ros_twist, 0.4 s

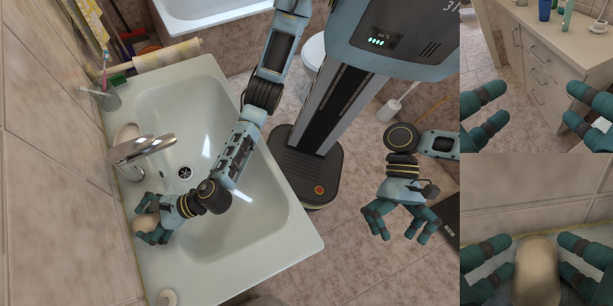R 628 -441 23, 49 -75 -45, -84 -55 0, 43, tips 19 -31 118, 19 28 120, -19 31 121, -19 -31 121. L 464 135 113, 88 23 -41, 25 -97 1, 57, tips 19 37 119, 19 -37 119, -19 -37 119, -19 37 119. Camera 651 -191 651, -42 -15 -89, -35 94 1

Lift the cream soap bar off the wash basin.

right_twist: {linear: {x: 0.001, y: -0.001, z: -0.002}, angular: {x: -0.01, y: 0.00, z: -0.02}}
right_gripper: {position: 0.057}
right_thumb: {thumb_x: 0.000, thumb_y: -0.016, thumb_z: 0.003}
right_index: {index_x: 0.000, index_y: 0.025, index_z: -0.001}
right_middle: {middle_x: 0.000, middle_y: 0.031, middle_z: -0.007}
right_ring: {ring_x: 0.000, ring_y: -0.031, ring_z: -0.006}
left_twist: {linear: {x: 0.000, y: 0.000, z: 0.000}, angular: {x: 0.00, y: 0.00, z: 0.00}}
left_gripper: {position: 0.057}
left_thumb: {thumb_x: 0.000, thumb_y: 0.000, thumb_z: 0.000}
left_index: {index_x: 0.000, index_y: 0.000, index_z: 0.000}
left_middle: {middle_x: 0.000, middle_y: 0.000, middle_z: 0.000}
left_ring: {ring_x: 0.000, ring_y: 0.000, ring_z: 0.000}
